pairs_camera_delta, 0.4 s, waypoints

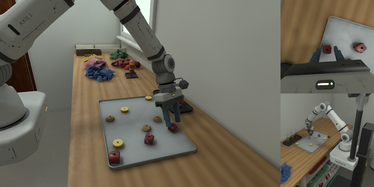R 130 110 648, 19 97 12, -78 23 -59, 45. Base. Camera 412, 4 -91 -42

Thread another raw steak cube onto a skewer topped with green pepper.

position x=+0 y=+12 z=+6 rotation rx=+0.0 ry=+0.2 rz=+0.0
